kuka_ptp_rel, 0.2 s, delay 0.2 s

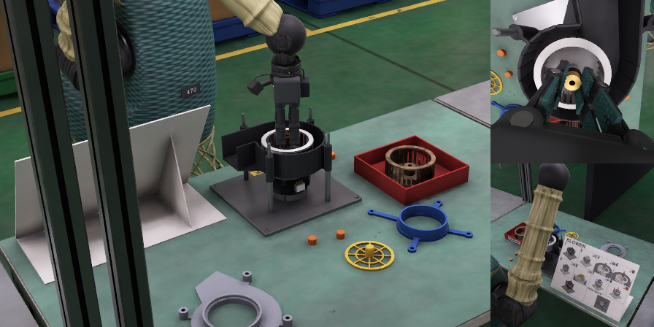R joints 155 7 27 115 -23 -48 169, 624 -45 162, 0 0 -100, -76 65 0, 22. Torso joints 508. Base. Camera 1816 -1129 987, -68 55 -49, 65 76 -4

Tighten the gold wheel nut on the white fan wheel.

PTP_REL {A1 -0.05, A2 0.15, A3 0.00, A4 0.02, A5 -0.07, A6 0.05, A7 -0.19}
GRIP(33.6)
